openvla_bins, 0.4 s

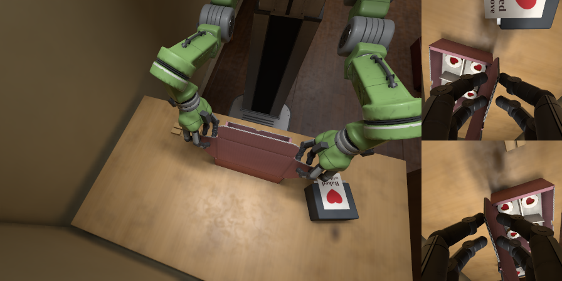R -16 -9 629, 25 56 79, 59 -74 33, 13, tips 19 -15 147, 18 14 147, -18 14 147, -18 -14 147. L 264 70 572, -18 43 89, -3 90 -44, 12, tips 18 15 147, 18 -14 146, -18 -14 146, -18 14 146. Base. Camera 1561, -6 -43 -90

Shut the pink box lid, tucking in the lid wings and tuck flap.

134 123 131 132 154 179 25 127 128 128 128 128 128 128 128 128 128 128 128 127 120 132 124 102 74 25 128 128 128 128 128 128 128 128 128 128 128 128 128 128 128
